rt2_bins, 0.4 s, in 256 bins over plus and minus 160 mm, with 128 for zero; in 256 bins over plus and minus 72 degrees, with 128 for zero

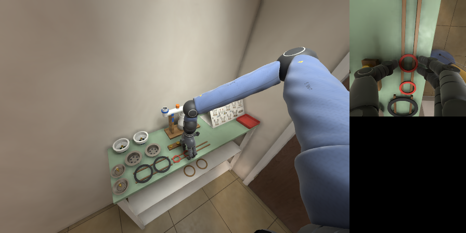R 609 -163 24, 0 1 -100, -94 -35 0, 47, tips 0 -35 177, 15 34 178, -15 35 178. Base. Head -8 38. Camera 142 -17 718, 78 -10 -62, -13 -99 0

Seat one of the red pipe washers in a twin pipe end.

0 128 128 128 128 128 128 187 128 130 129 128 126 128 128 126 128 128 128 128 128 128
